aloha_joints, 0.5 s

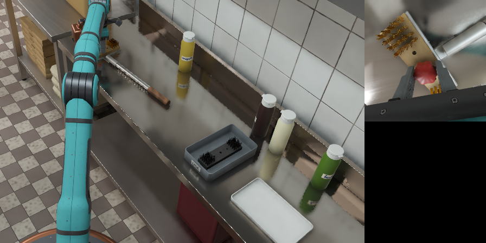R joints -70 39 54 0 87 -112, 388 906 43, 0 0 -100, 4 -100 0, 37. Camera 39 -733 1210, 32 64 -70, 93 -36 10
[-1.225, 0.681, 0.938, -0.003, 1.517, -1.954, 0.34]

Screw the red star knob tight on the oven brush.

[-1.225, 0.684, 0.934, -0.001, 1.521, -0.732, 0.25]
